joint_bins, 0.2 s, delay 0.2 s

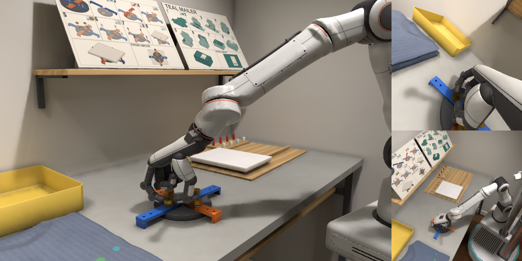R joints -61 17 106 -51 37 58, 414 524 27, 0 0 -100, 90 43 0, 5, tips 15 47 154, 33 84 157, 9 63 98, -14 59 88, -30 57 79. Torso joints 368. Base. Camera -263 913 358, 81 -56 -18, -57 -82 0

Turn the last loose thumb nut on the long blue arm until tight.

128 128 128 128 128 128 0 130 128 128 126 128 128 128 128 128 128 128 128 128 128 128 128 128 128 128
